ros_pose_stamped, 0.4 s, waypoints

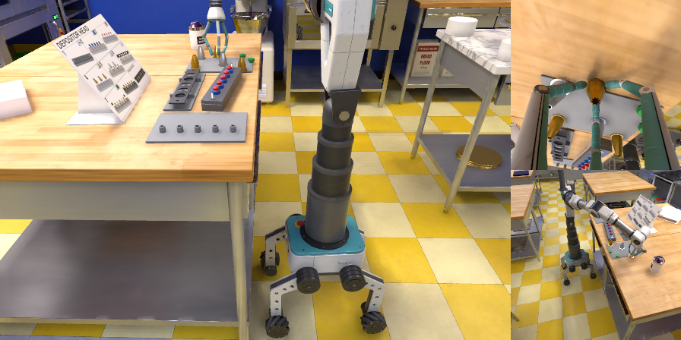R 430 -718 927, 2 28 -96, -95 30 6, 43, tips 0 -27 200, 24 14 199, -25 14 199. Base. Camera 306 1061 1438, -2 -83 -56, -100 4 -2
pose: {position: {x: 0.4297, y: -0.7177, z: 0.9272}, orientation: {x: -0.581, y: 0.802, z: 0.107, w: 0.092}}
gripper: {position: 0.0430}
thumb: {thumb_x: 0.0000, thumb_y: -0.0274, thumb_z: 0.1996}
index: {index_x: 0.0239, index_y: 0.0142, index_z: 0.1995}
middle: {middle_x: -0.0246, middle_y: 0.0144, middle_z: 0.1992}
base: {forward: 0.0000, left: 0.0000, turn_left: 0.000}

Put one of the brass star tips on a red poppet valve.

pose: {position: {x: 0.4306, y: -0.7189, z: 0.9265}, orientation: {x: -0.581, y: 0.802, z: 0.107, w: 0.092}}
gripper: {position: 0.0288}
thumb: {thumb_x: 0.0000, thumb_y: -0.0192, thumb_z: 0.1996}
index: {index_x: 0.0176, index_y: 0.0103, index_z: 0.1995}
middle: {middle_x: -0.0182, middle_y: 0.0112, middle_z: 0.1992}
base: {forward: 0.0000, left: 0.0006, turn_left: 0.000}
